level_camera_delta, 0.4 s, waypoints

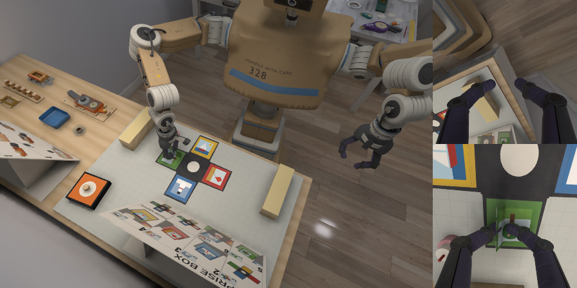R -159 802 470, 1 100 0, -40 0 -92, 5, tips 0 -13 146, 0 9 145. L 425 613 342, 0 100 0, 64 0 -76, 28, tips 0 23 146, 0 -22 147. Base. Camera 831, 2 84 54, 100 -2 0

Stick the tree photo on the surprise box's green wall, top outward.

R502503505507500497531t500487500i500520502 L500500500500500500501t500500500i500500500 B500500500
